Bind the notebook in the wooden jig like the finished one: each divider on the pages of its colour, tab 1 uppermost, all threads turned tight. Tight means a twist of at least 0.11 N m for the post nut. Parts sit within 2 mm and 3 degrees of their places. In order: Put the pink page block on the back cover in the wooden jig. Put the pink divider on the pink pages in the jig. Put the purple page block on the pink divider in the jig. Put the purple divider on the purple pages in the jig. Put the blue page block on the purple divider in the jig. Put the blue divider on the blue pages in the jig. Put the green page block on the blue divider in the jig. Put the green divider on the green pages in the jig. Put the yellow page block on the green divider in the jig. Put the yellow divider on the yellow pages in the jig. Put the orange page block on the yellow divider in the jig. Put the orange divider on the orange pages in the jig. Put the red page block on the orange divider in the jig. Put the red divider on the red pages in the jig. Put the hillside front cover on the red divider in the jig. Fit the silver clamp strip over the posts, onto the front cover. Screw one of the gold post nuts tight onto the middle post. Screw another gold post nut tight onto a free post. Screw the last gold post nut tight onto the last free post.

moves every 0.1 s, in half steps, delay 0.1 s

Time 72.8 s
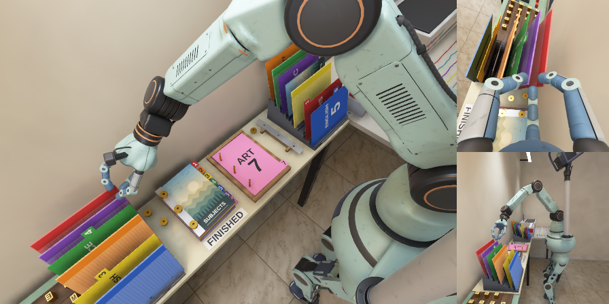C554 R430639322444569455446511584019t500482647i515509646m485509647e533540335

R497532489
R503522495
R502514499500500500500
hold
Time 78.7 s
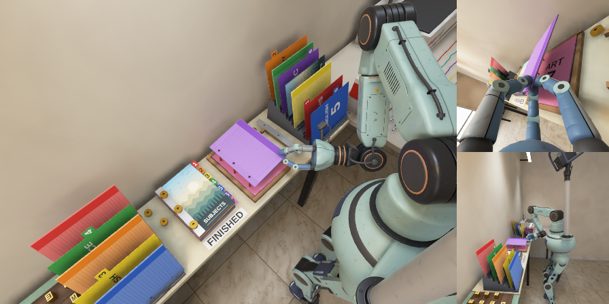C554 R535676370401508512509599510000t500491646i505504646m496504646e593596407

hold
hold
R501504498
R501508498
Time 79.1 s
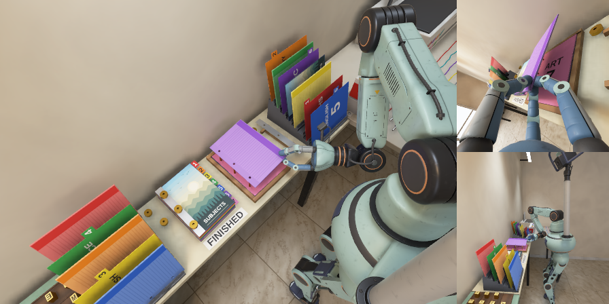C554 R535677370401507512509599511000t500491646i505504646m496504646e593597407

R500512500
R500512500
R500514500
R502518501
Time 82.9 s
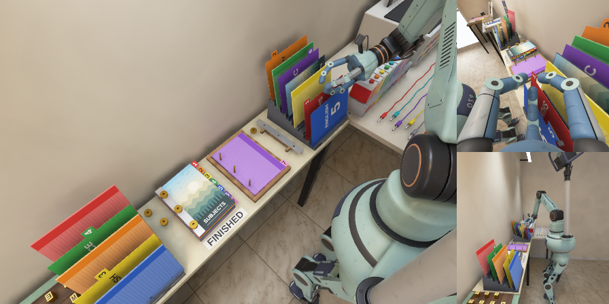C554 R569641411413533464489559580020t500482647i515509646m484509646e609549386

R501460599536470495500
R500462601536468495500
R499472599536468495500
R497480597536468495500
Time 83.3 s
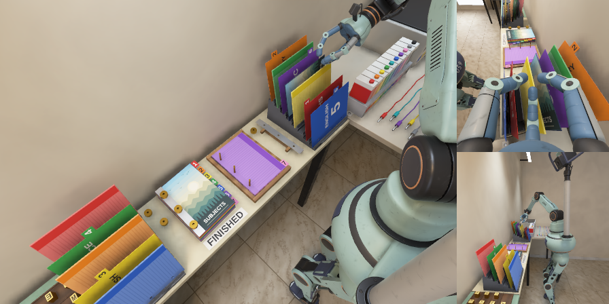C554 R569633433425548455470536588020t500482647i515509646m484509646e604553389

R496496592535470495500
R496516580530474496500
R497536559526478496500
R497548536519484497500
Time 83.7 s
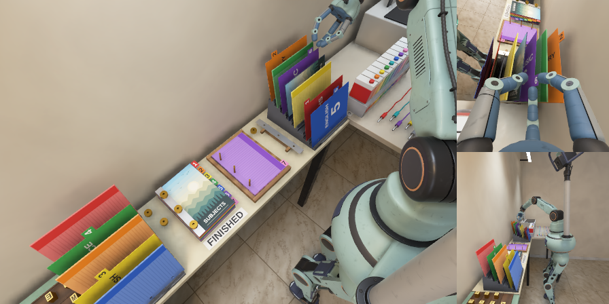C554 R569633450437561453453518586020t500482647i515509646m484509646e600566398

R499550518513490499500
R503544505506496500500
R505532497
R503520497
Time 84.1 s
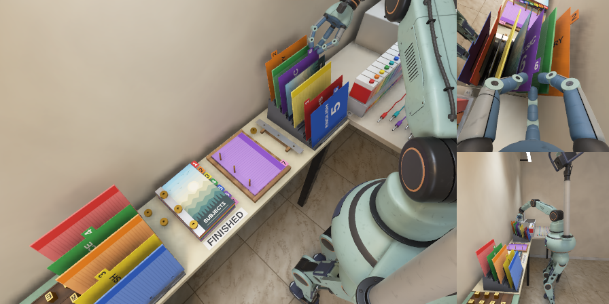C554 R569643455442567454445510583020t500482647i515509646m484509646e599575401

hold
R500504500
hold
R501500498
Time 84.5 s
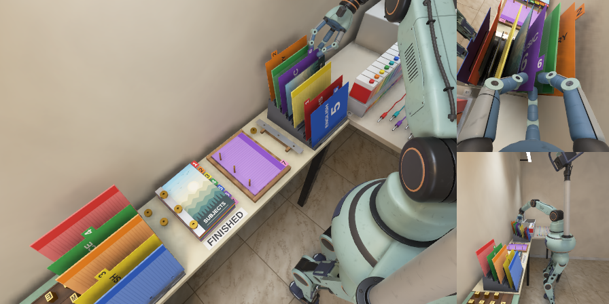C554 R569645455441567454446510583020t500482647i515508646m484509646e599575402

hold
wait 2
Rt500506499i496498500m504498500
hold
Rt500505500i496498500m504498500
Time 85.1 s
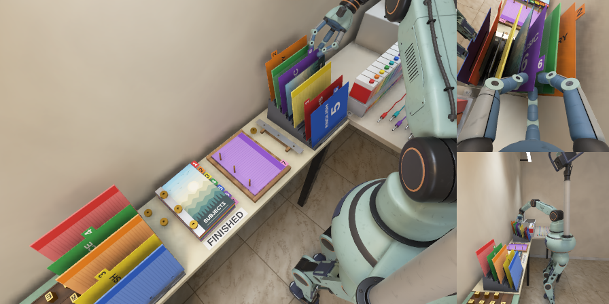C554 R569645455441567454446510583018t500484647i515508646m485509646e599575401

Rt500504500i496498500m504498500
Rt500504500i496498500m504498500
Rt500505500i496498500m504498500
Rt500499500i495497500m504497500
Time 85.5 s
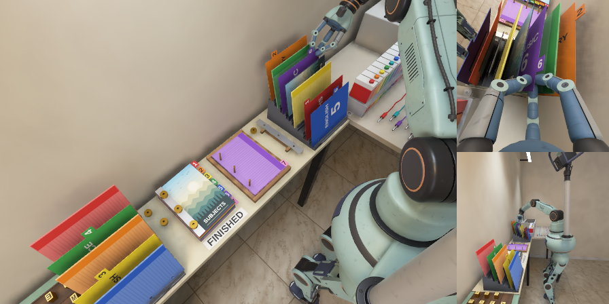C554 R569645455441567454446510583007t500490646i510506647m490506647e599575401

Rt500499500i495497500m505497500
Ri495496499m505496499
Rt500514493i485491489m515491489
Rt500525484i472484474m528484475
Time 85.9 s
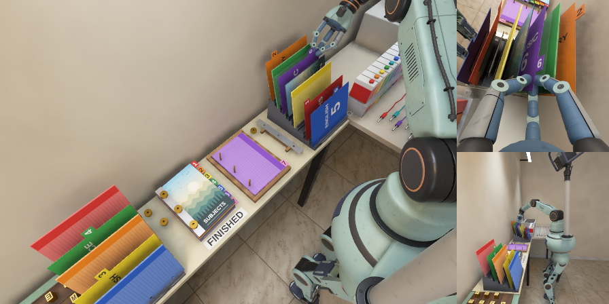C554 R569645455441567454446510583002t500489647i507504648m493504648e599575401

Rt500533476i464479461m536480462
R498496501t500531477m535480463
R496488501i466479463
R490474499i466479463
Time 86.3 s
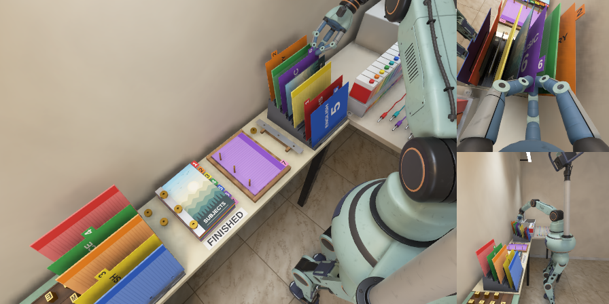C554 R569645455442567454446510583000t500493645i505504646m495504646e599575402

R482460497499500502500
R470450490497502505500
R455446476494504509500
R439450457488506513500
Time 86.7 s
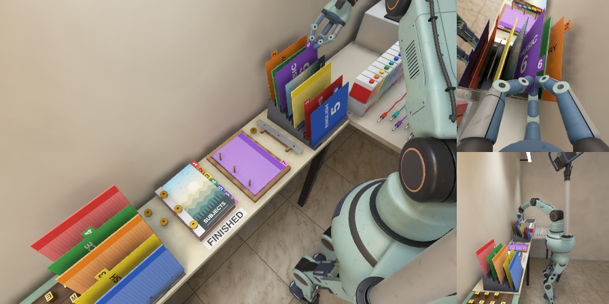C554 R565637454440565453446510583000t500493645i505504646m495504646e598570400

R427462441483510516500
R417474429480514520500
R417486422478516521500
R422496419475522518500m534480464
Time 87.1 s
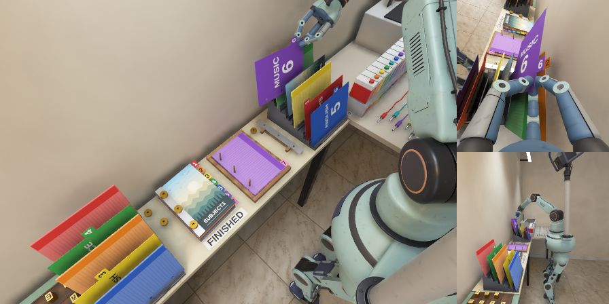C554 R552628444432555451450513585000t500493645i505504646m495504646e592558393

R431506416471526515500
R445512411468528512500
R464520408466530510500
R483528409463530507500
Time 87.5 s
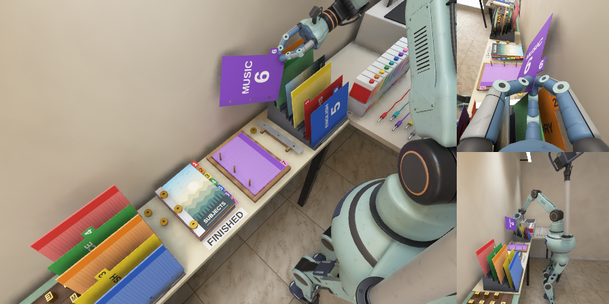C554 R534628423417534456465527589000t500493645i505504646m495503646e588548386

R496534412462530504500
R504540414460530502500
R507544417460528502500
R510546424461526500500
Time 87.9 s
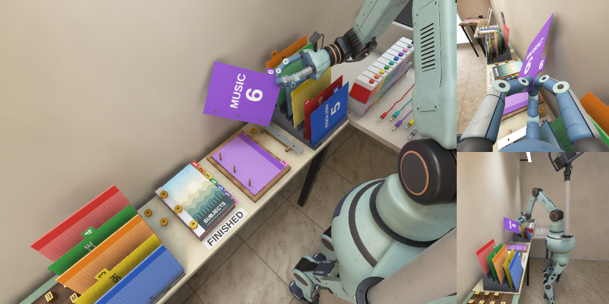C554 R532634404407521470484551584000t500493645i505504646m495503646e589544383

R508548432461524500500
R506550437458524501500
R507552442458526501500
R506554446461524500500
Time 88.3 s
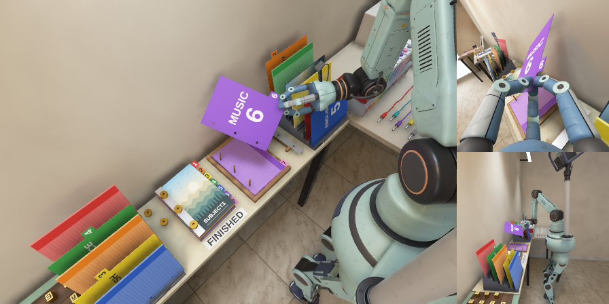C554 R533643390403514482498572569000t500493645i505504646m495503646e591550388

R505556448459524499500
R504560453458524501500
R503566455460524502500
R502568459463522501500
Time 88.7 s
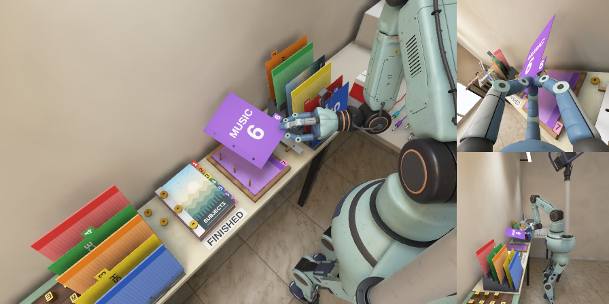C554 R534655379401510498508590543000t500493645i505503646m495503645e593566398

R501562465469518500500
R501552471477514500500
R501540480484510498500
R501522490492506498500
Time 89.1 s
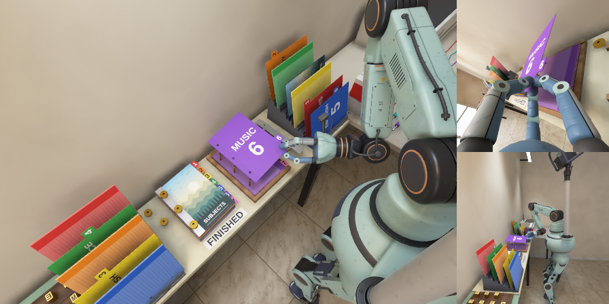C554 R535670370401511512512598514000t500493645i504503646m495503645e593588405

R499508496496502499500
R501502498
hold
hold
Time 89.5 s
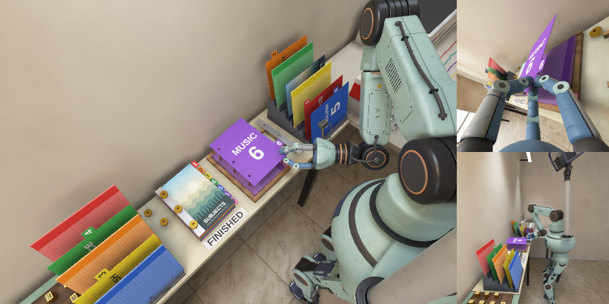C554 R535673369402512514513599510000t500493645i504503646m495503645e593592406

hold
R499506502
R499512502502498499500
R501514502
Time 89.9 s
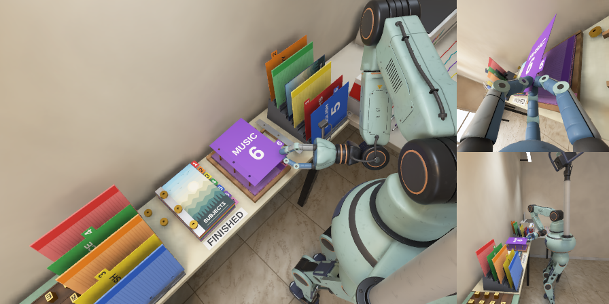C554 R535674369402512514514599510000t500493645i504503646m495503645e593592406

R501514502
hold
hold
R500500500
